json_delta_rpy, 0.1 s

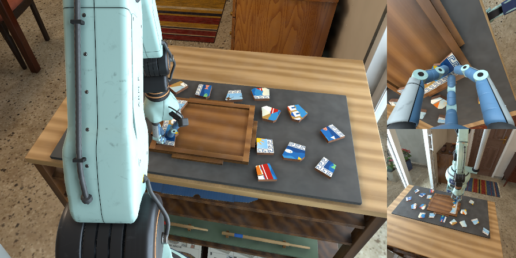R 365 104 46, 0 1 -100, -50 87 0, 13, tips 0 -15 146, 12 7 147, -13 7 147. Base. Camera -160 -170 718, 63 22 -75, 28 -96 -5

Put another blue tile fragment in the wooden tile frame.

{"arm": {"grip": 0.02, "thumb": {"thumb_x": 0.0, "thumb_y": 1.5, "thumb_z": 0.0}, "index": {"index_x": -1.1, "index_y": -0.6, "index_z": 0.0}, "middle": {"middle_x": 1.0, "middle_y": -0.5, "middle_z": 0.0}}}
